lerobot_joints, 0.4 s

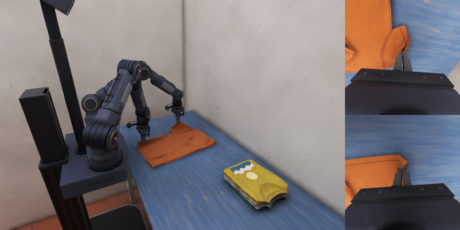R joints -53 66 -9 103 4 24 40, 306 131 35, -6 10 -99, -10 99 11, 3. L joints -17 65 -36 70 10 48 -1, 602 229 67, 3 8 -100, -10 99 8, 2. Torso joints 573. Base. Camera 61 -980 731, 35 84 -42, 92 -40 -4
{"right_j1.pos": -53.3, "right_j2.pos": 66.5, "right_j3.pos": -8.8, "right_j4.pos": 102.5, "right_j5.pos": 3.9, "right_j6.pos": 24.2, "right_j7.pos": 40.0, "right_grip.pos": 3, "left_j1.pos": -16.7, "left_j2.pos": 65.2, "left_j3.pos": -36.1, "left_j4.pos": 69.6, "left_j5.pos": 10.2, "left_j6.pos": 48.5, "left_j7.pos": -1.0, "left_grip.pos": 2, "t1.pos": 572.5, "forward.pos": 0.0, "left.pos": 0.0, "turn_left.pos": 0.0}

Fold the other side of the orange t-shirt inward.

{"right_j1.pos": -46.6, "right_j2.pos": 62.8, "right_j3.pos": -5.1, "right_j4.pos": 106.7, "right_j5.pos": 3.8, "right_j6.pos": 20.7, "right_j7.pos": 35.3, "right_grip.pos": 5, "left_j1.pos": -24.7, "left_j2.pos": 65.6, "left_j3.pos": -40.6, "left_j4.pos": 69.5, "left_j5.pos": 9.8, "left_j6.pos": 51.5, "left_j7.pos": 4.2, "left_grip.pos": 0, "t1.pos": 573.3, "forward.pos": -0.1, "left.pos": 0.0, "turn_left.pos": 0.0}
